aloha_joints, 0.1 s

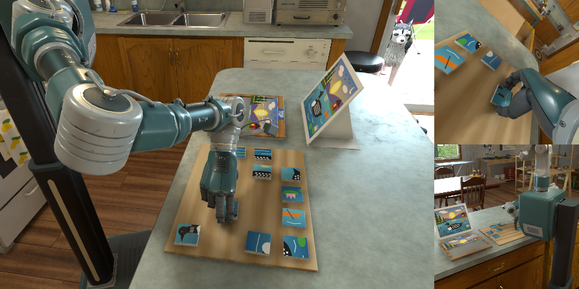R joints 66 69 -93 111 57 -105 157, 390 -379 954, -1 -1 -100, -34 -94 1, 46, tips 15 13 125, 24 74 126, 6 74 126, -10 40 66, -21 39 60. Torso joints 823. Base. Camera 286 -835 1472, 15 80 -58, 98 -20 -2
[1.159, 1.196, -1.629, 1.942, 1.000, -1.827, 2.735, 0.48, 0.015, 0.013, 0.125, 0.024, 0.074, 0.126, 0.006, 0.074, 0.126, -0.010, 0.040, 0.066, -0.021, 0.039, 0.060, 0.823, 0.000, 0.000, 0.000]

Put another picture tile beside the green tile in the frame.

[1.159, 1.192, -1.631, 1.939, 0.999, -1.833, 2.735, 0.33, 0.016, 0.019, 0.124, 0.023, 0.072, 0.125, 0.006, 0.073, 0.125, -0.010, 0.041, 0.064, -0.021, 0.039, 0.058, 0.822, 0.000, 0.000, 0.000]
